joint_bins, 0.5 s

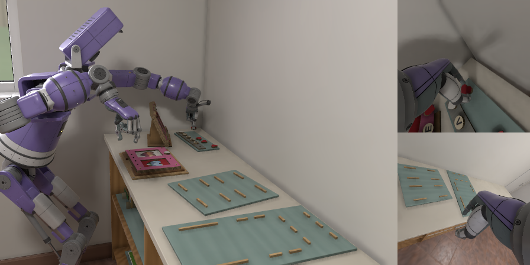R joints 127 94 -73 135 75 -89 58, 401 -359 252, 0 0 -100, 94 -34 0, 27, tips 15 18 125, 15 76 126, 6 43 74, -10 40 66. L joints 120 47 -113 51 68 -82 110, 585 522 53, 1 0 -100, 16 -99 0, 16, tips 15 -25 124, 15 -68 126, 6 -44 73, -10 -41 64. Torso joints 382. Base. Camera 670 -1621 661, -2 96 -29, 100 4 4

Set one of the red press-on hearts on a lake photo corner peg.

127 128 127 128 127 129 128 73 128 128 128 128 128 128 128 128 128 128 128 128 144 129 130 205 123 94 173 34 128 128 128 128 128 128 128 128 128 128 128 128 129 128 128 128
